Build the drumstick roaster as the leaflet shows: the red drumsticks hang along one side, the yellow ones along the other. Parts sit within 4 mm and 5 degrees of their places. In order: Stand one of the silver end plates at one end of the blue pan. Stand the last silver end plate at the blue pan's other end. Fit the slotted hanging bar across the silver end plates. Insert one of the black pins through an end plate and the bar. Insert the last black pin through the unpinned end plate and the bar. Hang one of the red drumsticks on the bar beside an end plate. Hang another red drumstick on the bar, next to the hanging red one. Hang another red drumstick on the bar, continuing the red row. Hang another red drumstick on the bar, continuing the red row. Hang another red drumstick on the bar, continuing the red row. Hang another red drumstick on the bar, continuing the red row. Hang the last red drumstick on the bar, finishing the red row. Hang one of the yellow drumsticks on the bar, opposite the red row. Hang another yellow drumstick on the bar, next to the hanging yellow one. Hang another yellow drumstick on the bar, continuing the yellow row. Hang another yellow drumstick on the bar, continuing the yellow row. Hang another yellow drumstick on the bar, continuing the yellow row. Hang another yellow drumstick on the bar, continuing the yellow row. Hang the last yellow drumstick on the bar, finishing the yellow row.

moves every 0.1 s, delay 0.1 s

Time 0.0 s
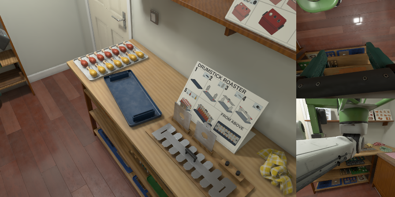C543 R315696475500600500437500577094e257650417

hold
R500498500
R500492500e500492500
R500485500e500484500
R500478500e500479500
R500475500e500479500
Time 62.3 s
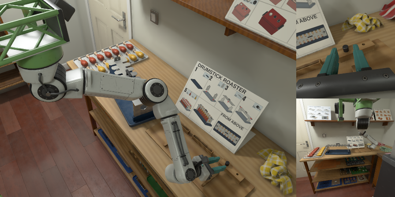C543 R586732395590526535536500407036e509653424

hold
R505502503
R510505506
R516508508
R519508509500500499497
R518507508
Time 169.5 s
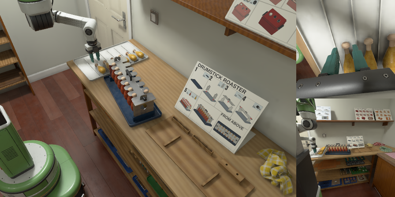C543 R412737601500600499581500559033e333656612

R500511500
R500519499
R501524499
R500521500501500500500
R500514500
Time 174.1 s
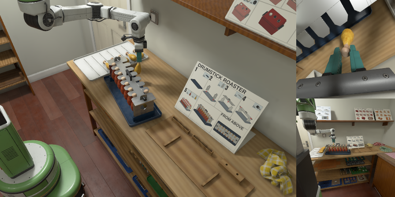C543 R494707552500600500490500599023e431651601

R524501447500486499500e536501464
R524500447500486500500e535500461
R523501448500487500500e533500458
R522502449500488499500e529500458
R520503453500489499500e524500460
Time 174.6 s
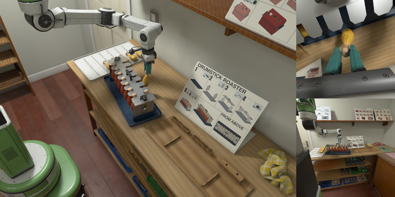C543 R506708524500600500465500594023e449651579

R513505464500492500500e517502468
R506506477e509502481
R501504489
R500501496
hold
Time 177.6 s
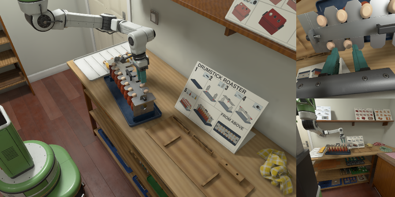C543 R496699504513597481461523589033e443656585

R475494537501513497500
R470498544503516497500
R469500547503517497500e459499538
R468500548503518497500e455498536
R468500548504518497500e453496533
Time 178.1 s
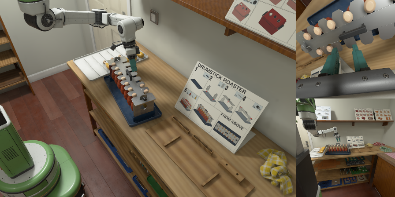C543 R482697526514597479487523597033e423656605

R468500548505517497500e452494530
R468500548505517497500
R468500548505517497500
R468500548505517497500
R468500548506517497500e443491517
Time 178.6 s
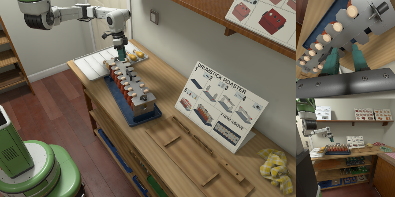C543 R466697549515597482517515597033e401655617

R469501548506517497500e443490513
R469500549506517497500e442489509
R468502548507518497500e443490504
R469505547508517498500e446490501
R471516543508515502500e459493498
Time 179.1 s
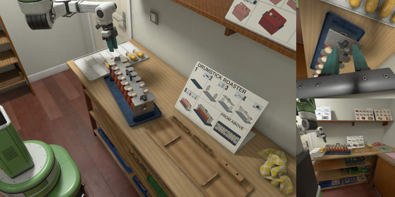C543 R448698577516598489550501587033e364649623

R473527540508514506500e474495497
R476537535508513510500e485498499
R477542531506511511500e493501499
R479544529504510508500
R480544529502511503500
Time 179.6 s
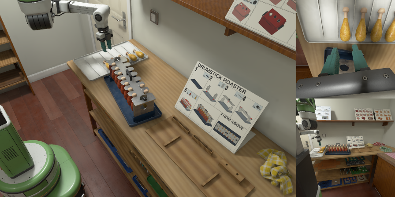C543 R435715597502600499569500572033e354650621

R481543528501511500500
R482540527501510500500
R487530520500507500500
R491520513500505500500
R496509506
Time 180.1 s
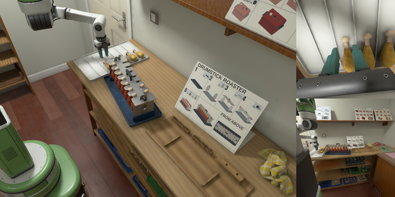C543 R426734609500600499580500560033e347655618

hold
hold
hold
R500505499
R500512499
R500521500
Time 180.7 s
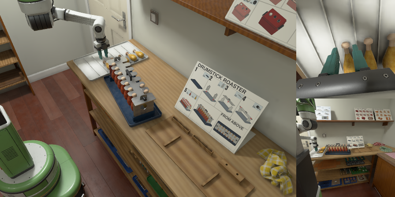C543 R425738610500600500581500559033e346657617

R499525500e504510497
R499521500
R500514500
R500507500
R500503500
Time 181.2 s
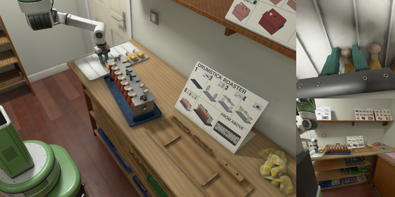C543 R425748611500600499581500559033e348661616

hold
hold
R500500499501499500490
hold
R500500500500500500500
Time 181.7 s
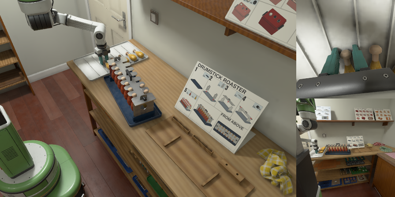C543 R425749611500600500581500559033e348662616

hold
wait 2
R500499500500500500497
hold
hold
R501491499
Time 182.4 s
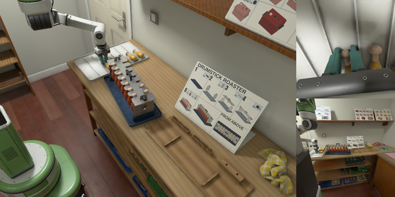C543 R425749611500600500581500559024e348662616

R501480498
R502464497499500499500
R503451495497500498500
R505444493495500497500
R506443491494500496500e493475505
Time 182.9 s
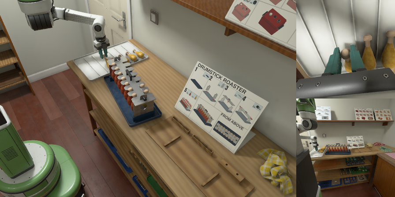C543 R426732609502600498581500559024e346655617

R507445491494500496500
R510450490495498497500
R518464488497494498500
R528478485499490499492
R539490482501484501500e544497511
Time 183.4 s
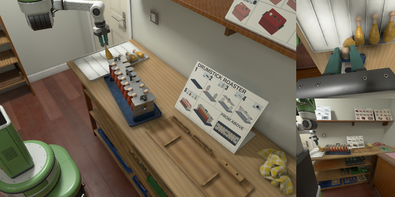C543 R435707602508599491576500565024e349645621

R548497480502479503500e558498511
R553499479502477503500e566500507
R553499478502477503500e566501502
R552499478503477503504e566500497
R552499477502477503500e565500492
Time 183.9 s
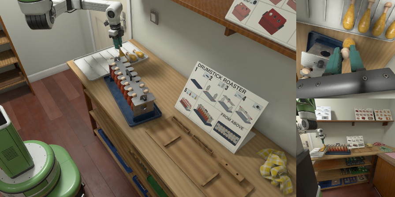C543 R462706591505600497544500590023e382644624

R549499473501477503500e563501487
R546499469501478503500e559502483
R539500460501479502500e554503480
R531501453501481501500e547503479
R526501449500483500500e543505477
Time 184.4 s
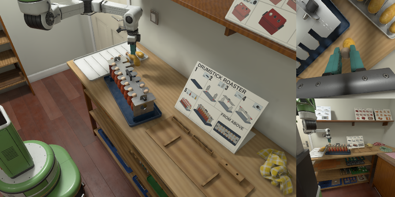C543 R484706572500600500506500600023e413645614

R524501448500483499500e540506475
R524502446500483499500e540505472
R524502446500484499500e539505469
R524502447499484500500e538505466
R523501448499484500500e536504464
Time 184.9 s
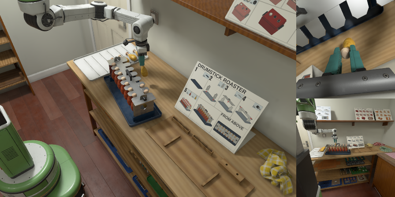C543 R497707544500600500475500597023e435648598

R521502449500485500500e533503463
R519503452500486499500e529502464
R513505464500491499500
R506506477500496499500
R502504489
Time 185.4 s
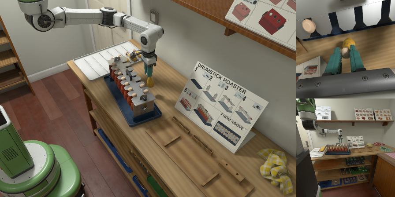C543 R505709524500600500457500590023e447649583

hold
hold
hold
R493500497499500500500
R486500493
R479500490498500499500
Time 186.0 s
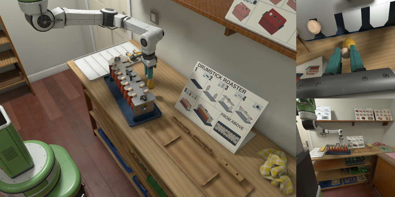C543 R504710522501600499456501590023e447650582

R475500488497500499500
R474500488496500499500
R477501488497500499500e492506508
R484502491498500499500e495503505
R491504495499500499510
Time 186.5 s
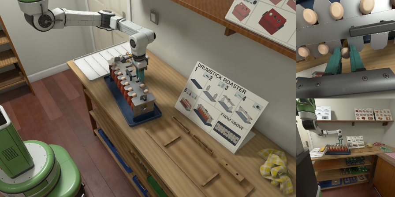C543 R492711516503600494456506590023e443654586

hold
R499501499
hold
hold
hold
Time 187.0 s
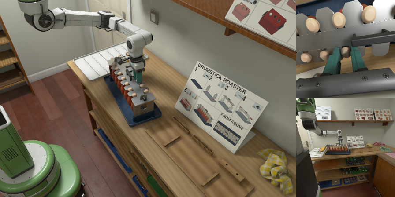C543 R490712514504600494457507590033e442655587

hold
hold
hold
hold
hold
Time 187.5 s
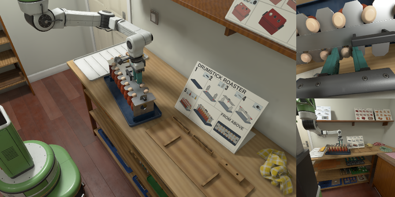C543 R490712514504600494457507590033e442655587

hold
hold
hold
R500491500498500499500
R500482499496500497500
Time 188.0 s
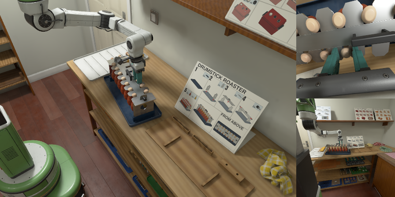C543 R490712514504600494457507590033e442655587

R500471501492501494500
R499466504490503492500
R493472515492506493500e477496526
R486484527497510495500e472496529
R481493540501515496500e466497531
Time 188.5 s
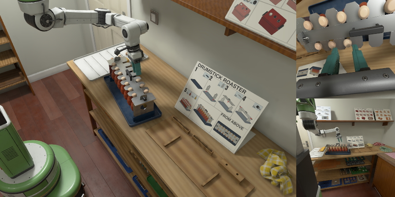C543 R488698519513597480464524590033e432653599

R477498547503518496500e460497532
R475500551505519496500e456494532
R474500552505519496500e452494530
R474500552505519497500e452493526
R475500552506519497500
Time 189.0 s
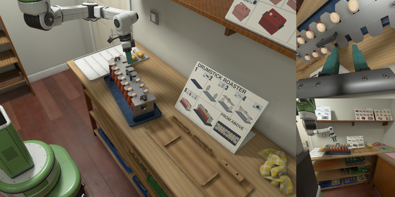C543 R476697544515597482497519598033e408651615

R475500552506519496500
R475500552506518496500
R475500551507518497500e451490513
R475500551507519497500e453488509
R475502552507519498500e454489506
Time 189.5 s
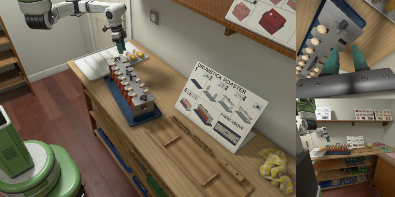C543 R463697572516598487532507595033e381647623

R475507551508518499500e457492503
R476519547508517503500e469495501
R478530542508515507500e482498500
R480538538507514510500e494502499
R481541535506513510500e497504499
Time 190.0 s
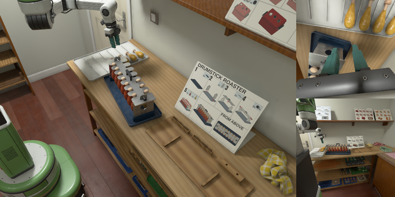C543 R451705595511599495557498582033e367645624

R482542533503513507500e493508498
R483542533502512503500e487513496
R483541533501512500500e484514495
R485538530501512500500
R488529523500509500500
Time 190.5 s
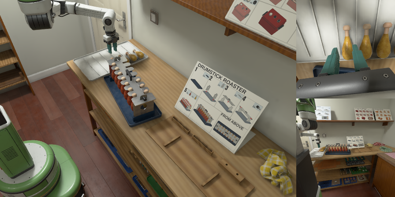C543 R441729615500600500576500565033e361652622

R493519515500506500500
R496509507
R499502502
hold
hold
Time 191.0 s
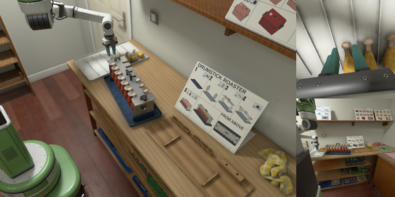C543 R438736620500600500581500559033e359654621

R500505499
R500512499
R500520499
R500525499
R500522499
